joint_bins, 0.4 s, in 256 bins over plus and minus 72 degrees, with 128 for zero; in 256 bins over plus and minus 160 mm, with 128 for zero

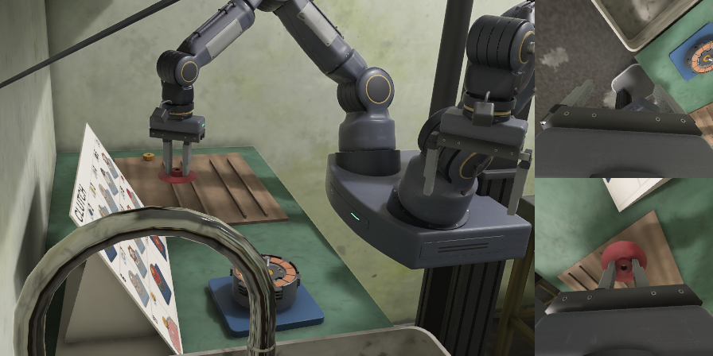R joints -6 45 9 85 -31 59 -33, 531 -125 134, 0 0 -100, 89 -45 0, 28. L joints 9 -28 -24 119 -28 77 18, 178 421 280, 0 0 -100, 71 -70 0, 110. Torso joints 533. Base. Camera 708 1115 611, -28 -89 -37, -96 28 6

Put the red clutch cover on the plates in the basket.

110 133 129 128 129 129 147 0 128 128 128 128 128 128 128 255 128 128 128 128
